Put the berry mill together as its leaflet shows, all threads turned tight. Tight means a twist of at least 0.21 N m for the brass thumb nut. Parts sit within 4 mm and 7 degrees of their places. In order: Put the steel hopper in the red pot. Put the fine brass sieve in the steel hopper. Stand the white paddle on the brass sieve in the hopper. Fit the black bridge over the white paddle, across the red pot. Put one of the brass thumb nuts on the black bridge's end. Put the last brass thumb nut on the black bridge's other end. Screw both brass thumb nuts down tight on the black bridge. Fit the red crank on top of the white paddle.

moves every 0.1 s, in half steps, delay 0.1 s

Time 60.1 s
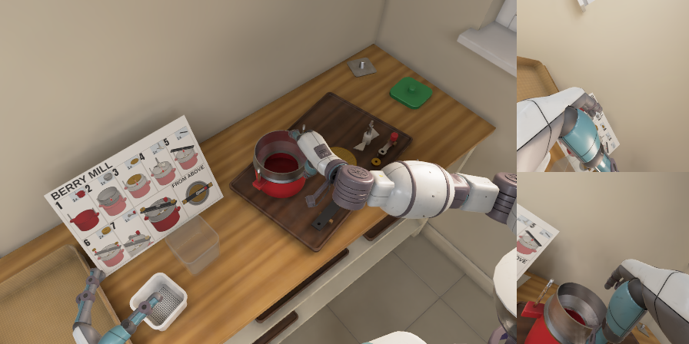C554 R522729437478583551465444575066t522498653i522614655m508554593e657727396 L427695326537492592592488462119t521513652i530370654m506370654e509770220

R535464528493476483500t500510500i500490500e555440526
R544482533490474480500t500511500i500490500e565438521
R548496534490472480500t500511500i500489500e567438515
R546498534490470478500t500511500i500489500
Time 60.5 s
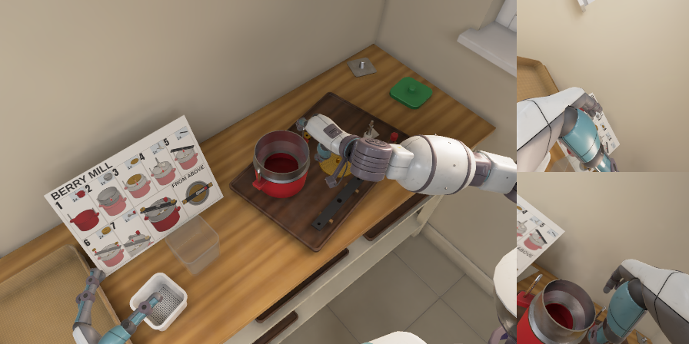C554 R531724443482589543444455569047t522511653i522601655m508554593e669714401 L428695326537492592592488462119t521513652i530370654m506370654e509770220

R543498535490470478500t499510500i500489500
R543498535490470480500t500510500i501489500
R545500536488472479500t500509500i501489500
R546500534488472479500t500509500i501489500
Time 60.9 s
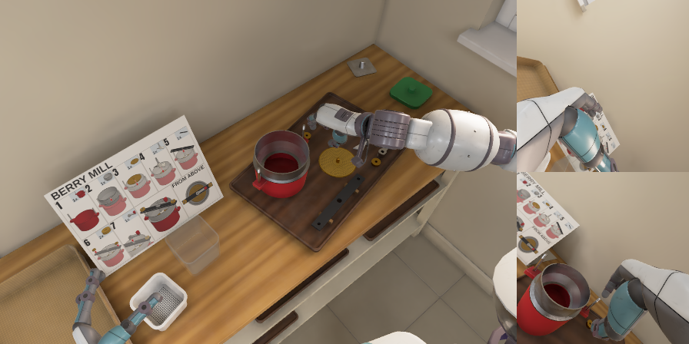C554 R540724450489594533424470557028t522523653i523588655m508554593e680701403 L427695326537492592592488462119t521513652i530370654m506370654e509770220

R544500533490470480500t500510500i500494500
R543500535490470478500t500510500i500496500e523444507
R543506535490472478500t501504499i501494499m500500499e514450509
R541518534490472480500t500500499i500499500m500500501
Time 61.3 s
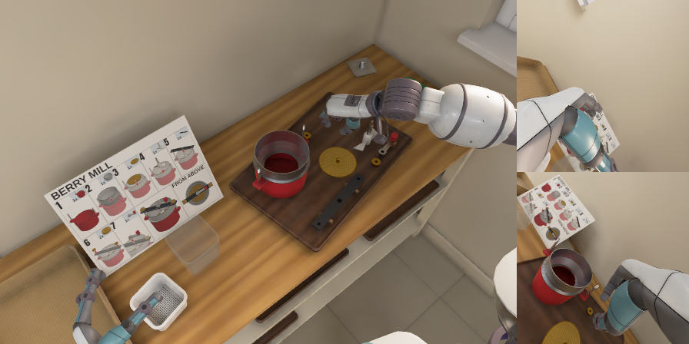C554 R550724457498597526409487540013t522534653i523580655m508554592e685690404 L427695326537492592592488462119t521513652i530370654m506370654e509770220

R537550529491476482500t500501500m500500501
R529576522494482486500t500505499i500496499m501500500
R517600512495490490500t500499500i500501500m500501500
R507608504t500501500i500501500m500501500e497538491
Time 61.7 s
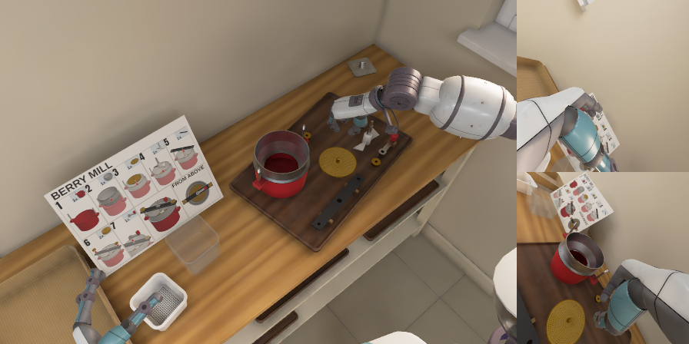C554 R557740461505598521404499527010t522536652i524577654m509554593e685693404 L427695326537492592592488462119t521513652i530370654m506370654e509770220

R502598501m499500500e499536489
R501582498m500499500e497532489
R499560497e499526491
R498540499
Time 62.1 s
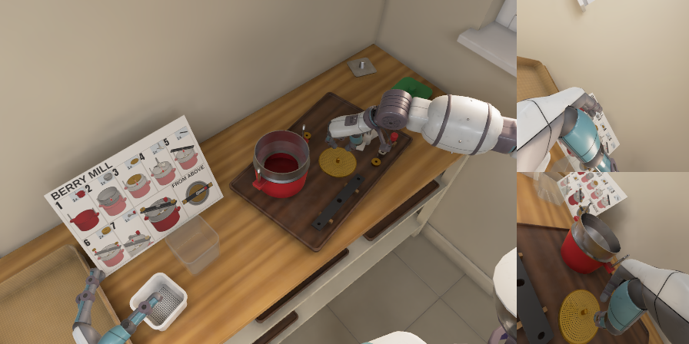C554 R557758461506598520404500528011t522536653i523580655m508554593e684699402 L427695326537492592592488462119t521513652i530370654m506370654e509770220

R500528500
R500516500
R500508500
hold
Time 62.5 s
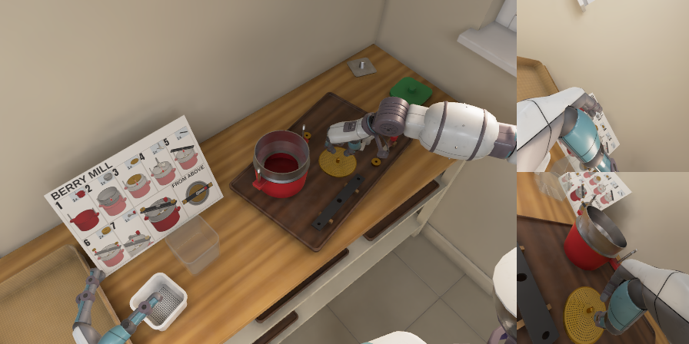C554 R557762461506598521404500528011t522536653i523580655m509554593e684701401 L427695326537492592592488462119t521513652i530370654m506370654e509770220

R500500500
R500500500500498500500
hold
R500500500
hold
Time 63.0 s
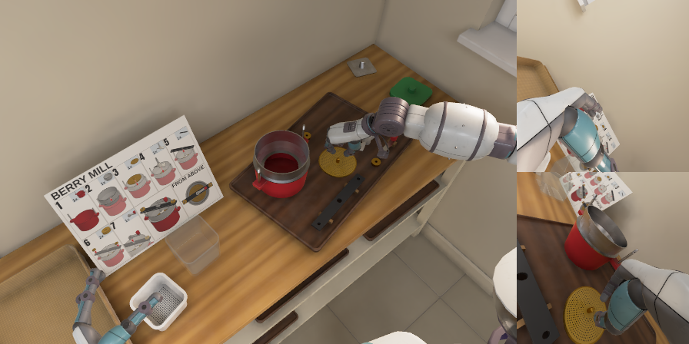C554 R557762461506598521404500527011t522536653i523580655m509554593e684701401 L427695326537492592592488462119t521513652i530370654m506370654e509770220

hold
R498516499
R498530499502500501500
R499534497
R501526498
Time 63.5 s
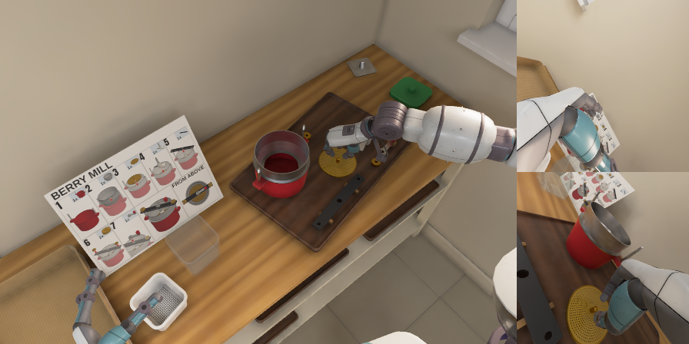C554 R556767461505598521404499527011t522536653i523580655m509554593e683704400 L427695326537492592592488462119t521513652i530370654m506370654e509770220

R500520500
R500514500
R500510500
R502508501
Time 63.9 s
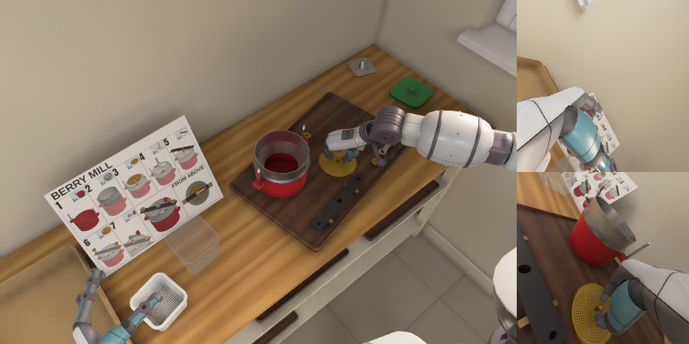C554 R556770461505598521404499527011t522536653i523580655m509554593e683706400 L427695326537492592592488462119t521513652i530370654m506370654e509770220

R502506501
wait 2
Ri500499500
Rt499504500i500496500
hold
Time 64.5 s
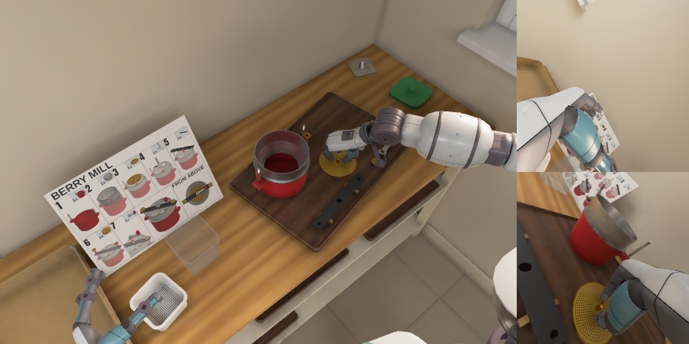C554 R556771461505598521404499527010t522536653i523578655m509554593e683706400 L427695326537492592592488462119t521513652i530370654m506370654e509770220

Rt500504500i501496500
Rt500503500i500496500
Rt500503500i500496500
Rt500503500i500496500
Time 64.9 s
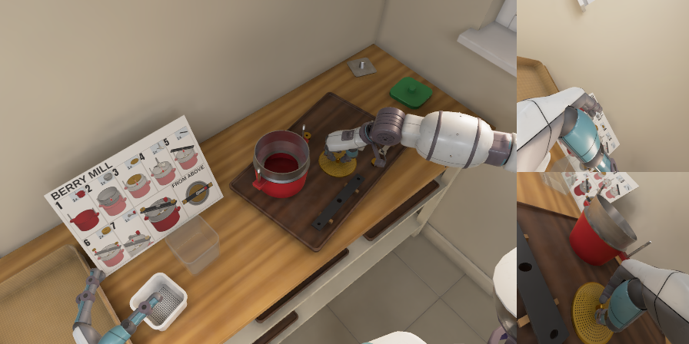C554 R556771461505598521404499527003t521541653i524573655m509554593e683706400 L427695326537492592592488462119t521513652i530370654m506370654e509770220

Rt500503500i501496500
Rt500499500i500497500
Rt501504499i501496499m500500499
Rt501509497i501491496m500500496
R500496500t501514496i502487495
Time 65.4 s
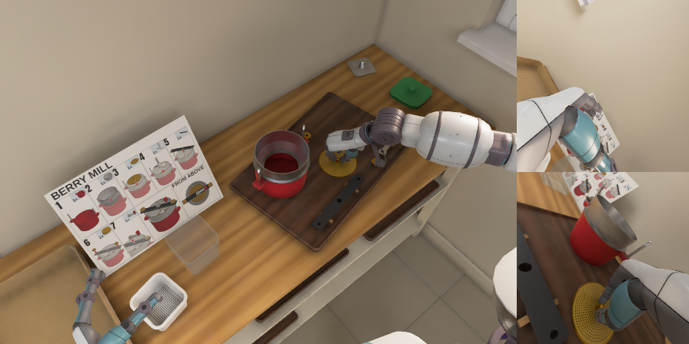C554 R556771461505598521404499527000t521542653i524570655m509554592e683706400 L427695326537492592592488462119t521513652i530370654m506370654e509770220

R500474500i502488496m500500496
R499446502m500500496
R497418501i502488496m500500496e506460513
R494402498m500500496e506454514
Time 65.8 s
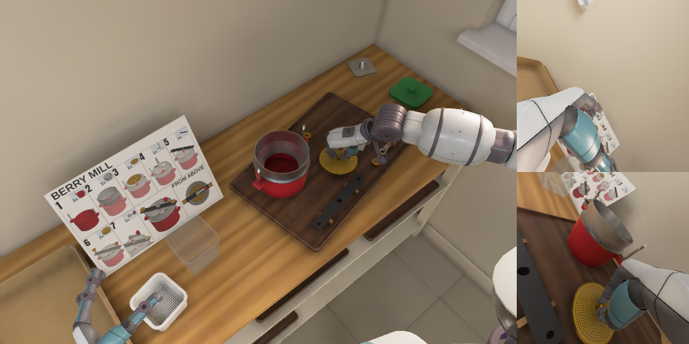C554 R557766462505598521404499527000t521543653i524570655m509554587e683704400 L427695326537492592592488462119t521513652i530370654m506370654e509770220

R490392497m500500496e501454515
R489394496e497456516
R486392498t502512496m500500496e493456517
R481396494500500500500e486458517
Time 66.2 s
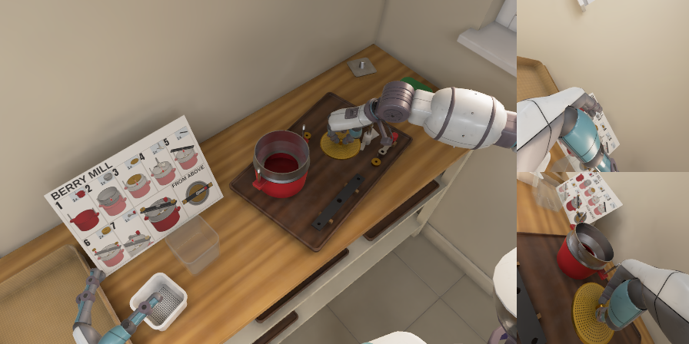C554 R555741461505597522404499527000t521543653i524570655m509554582e683692404 L427695326537492592592488462119t521513652i530370654m506370654e509770220

R458410487501500503500e470466520
R435432479501500503500m500502498e451476522
R412466472502500501500e431492524
R400486470504500501500e421500523
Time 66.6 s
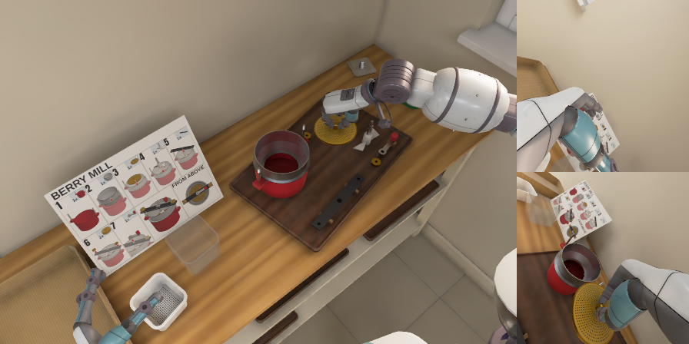C554 R544723457504597523404497527000t521544652i524570655m509556579e673686409 L428695326537492592592488462119t521513652i530370654m506370654e509770220

R397502467e414506521
R397498467500500500500e408500519
R399498468498500499500
R405506469497500497500
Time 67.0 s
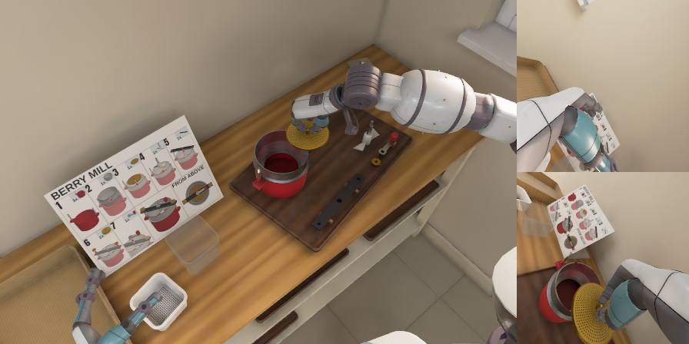C554 R522723450504597523404498527000t521544652i524570655m509556578e654687413 L427695326537492592592488462119t521513652i530370654m506370654e509770220

R431528478
R462546488
R489546496499500502500
R500528500
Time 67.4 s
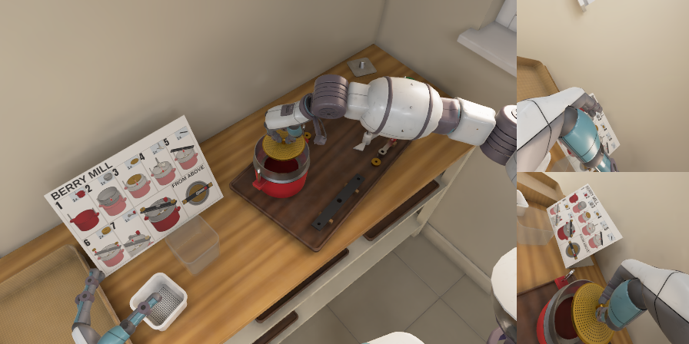C554 R509729446506598521404500527000t521544652i524570655m509556578e644690413 L427695326537492592592488462119t521513652i530370654m506370654e509770220

R504520499
R501516498
R498508499e502496501
hold
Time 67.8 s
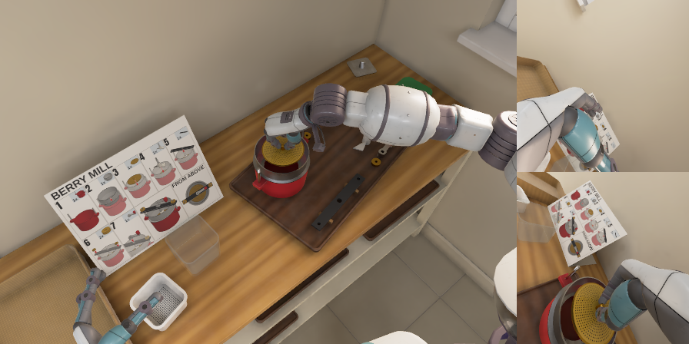C554 R509734446505598521404499527000t521544652i524570655m509556578e644693412 L428695326537492592592488462119t521513652i530370654m506370654e509770220

hold
hold
hold
hold
